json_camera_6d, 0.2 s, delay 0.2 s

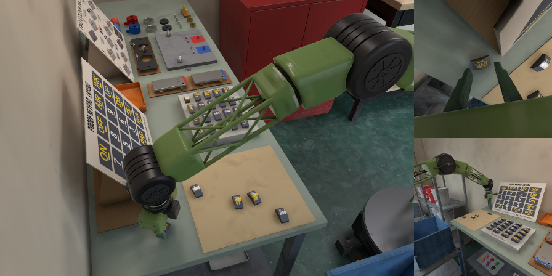R -104 222 823, 4 62 78, 28 -76 59, 46. Base. Camera 1613, 0 -71 -70
{"arm": {"position": [-0.104, 0.222, 0.823], "rotation": [-0.958, -0.199, 0.206, 0.283, -0.756, 0.590], "gripper": 0.046}, "base": [0.000, 0.000, 0.000]}

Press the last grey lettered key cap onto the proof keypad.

{"arm": {"position": [-0.103, 0.235, 0.835], "rotation": [-0.958, -0.198, 0.205, 0.283, -0.756, 0.590], "gripper": 0.046}, "base": [0.000, 0.000, 0.000]}
